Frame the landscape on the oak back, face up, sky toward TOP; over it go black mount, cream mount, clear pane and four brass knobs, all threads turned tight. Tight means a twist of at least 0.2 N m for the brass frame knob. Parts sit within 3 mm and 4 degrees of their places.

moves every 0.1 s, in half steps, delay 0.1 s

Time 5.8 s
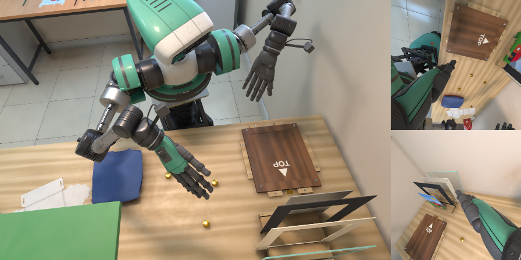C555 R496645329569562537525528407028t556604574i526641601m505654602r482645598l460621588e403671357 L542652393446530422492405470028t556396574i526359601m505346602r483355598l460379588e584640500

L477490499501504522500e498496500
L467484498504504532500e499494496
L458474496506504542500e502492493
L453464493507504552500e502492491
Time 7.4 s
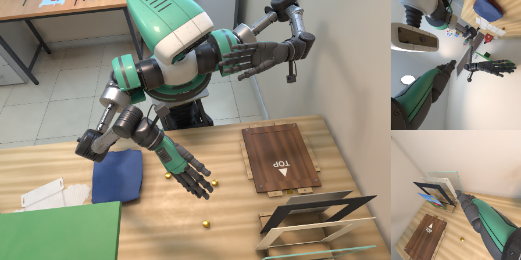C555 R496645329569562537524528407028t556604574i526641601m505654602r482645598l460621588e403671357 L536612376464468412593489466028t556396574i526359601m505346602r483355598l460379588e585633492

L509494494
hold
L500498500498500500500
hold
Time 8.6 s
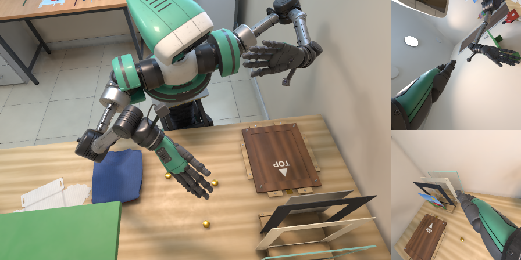C555 R496645329569562537524528407028t556604574i526641601m505654602r482645598l460621588e403671357 L550611366484480403589540477028t556396574i526359601m505346602r483355598l460379588e587635489

L614548445550494603500e516522482
L608560453545496598500e514522482
L596562462538496587500e513520485
L575556471528496571500e510516489
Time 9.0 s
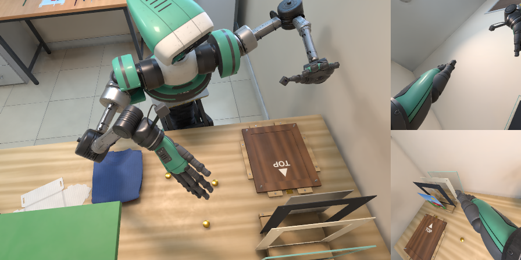C555 R496645329569562537524528407028t556604574i526641601m505654602r482645598l460621588e403671357 L574621353491509401538592505028t556396574i526359601m505346602r483355598l460379588e590638485

L548540484518496549500e507512494
L523524492510496524500e503508497
L508506498504498507500e502502500
hold
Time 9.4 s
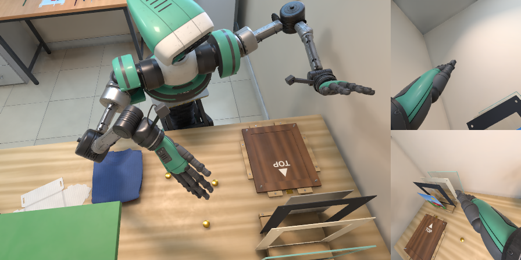C555 R496645329569562537524528407028t556604574i526641601m505654602r482645598l460621588e403671357 L585630349486521403502598521028t556396574i526359601m505346602r483355598l460379588e592641483

hold
hold
L500500500500500502500
L505508497502500508500
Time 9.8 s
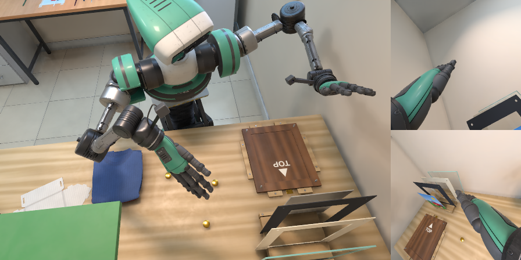C555 R496645329569562537525528407028t556604574i526641601m505654602r482645598l460621588e403671357 L585631349487522403501598522028t556396574i526359601m505346602r483355598l460379588e592641483

L514522490509500520500e509524494
L523542486517502535500e515546494
L531562482523504550500e518564489
L531580482528506563500e518582489
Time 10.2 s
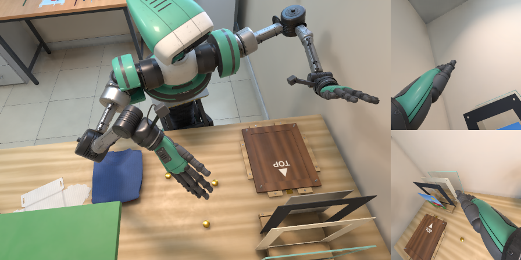C555 R496645329569562537524528407028t556604574i526641601m505654602r482645598l460621588e403671357 L588635347483526405488595528028t556396574i526359601m505346602r483355598l460379588e594646482

L525596484533510574500e517596492
L514604490534516580500
L504608501535520584500
L495600512531524585500e489602497
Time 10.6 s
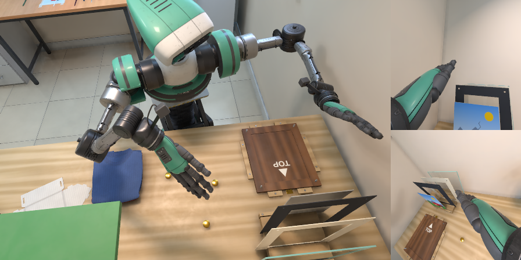C555 R496645329569562537524528407028t556604574i526641601m505654602r482645598l460621588e403671357 L592655344459533415448568551028t556396574i526359601m505346602r483355598l460379588e597666480

L482588521526526580500e480600503
L475572525520528571500
L478556526515524560500
L481538525509520547500
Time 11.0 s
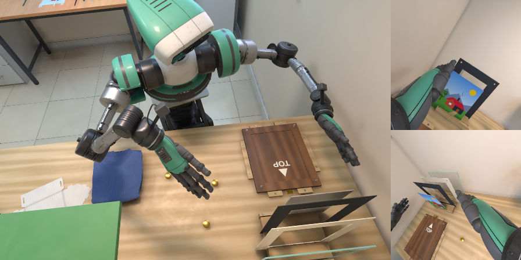C555 R496645330569562537525528407028t556604574i526641601m505654602r482645598l460621588e403671357 L588673348429516431434520573028t556396574i526359601m505346602r483355598l460379588e593687480

L486524520506516532500
L493512512502508516500
hold
hold
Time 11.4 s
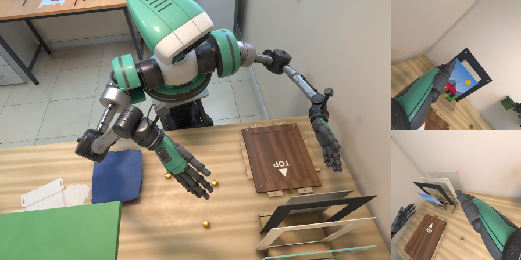C555 R496645329569562537524528407028t556604574i526641601m505654602r482645598l460621588e403671357 L586678352420501440440500580028t556396574i526359601m505346602r483355598l460379588e589696481

hold
hold
R514506505499504496500
R532514513498512492500
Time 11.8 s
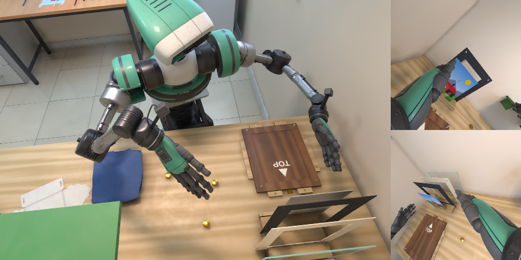C555 R496645329569562537524528407028t556604574i526641601m505654602r482645598l460621588e403671357 L586678352420500440440500580028t556396574i526359601m505346602r483355598l460379588e589696481

R557526521497520486500
R577536529496528483500
R591542533497532478500
R595544536496534476500
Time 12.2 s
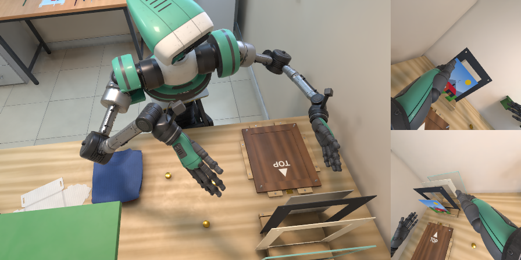C555 R510651333580555523511523403028t556604574i526641601m505654602r482645598l460621588e405675357 L585678352420501440440500580028t556396574i526359601m505346602r483355598l460379588e589696481

R598544538494536475500e564538501
R600544537494536475500e581538503
R600544537494536475500e593536508
R599546535494536477500e593518510
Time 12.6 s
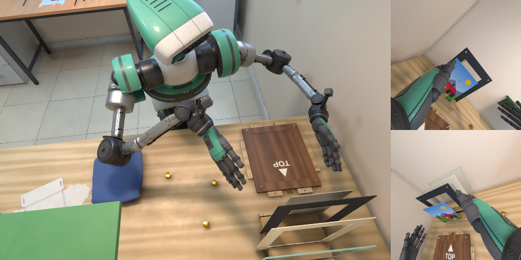C555 R531660339592540499491519402028t556604574i526641601m505654602r482645598l460621588e417683357 L585678352420501440440500580028t556396574i526359601m505346602r483355598l460379588e589696481

R597540536496534476500e585468502
R593540535496534476500e579398493
R590542530495534479500e590368505
R584540525495534479500e608388529
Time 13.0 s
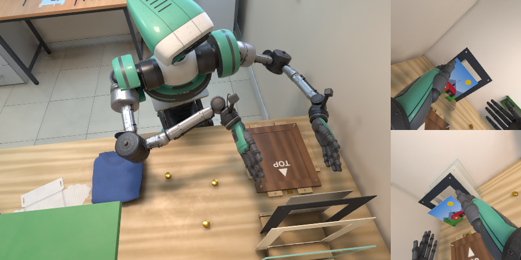C555 R552668346594524475470519406028t556604574i526641601m505654602r482645598l460621588e436676357 L585678352420501440440500580028t556396574i526359601m505346602r483355598l460379588e589696481

R567532523496526483500e598434540
R547522517497518488500e571472536
R525510508499510494500e538490522
Re515496509
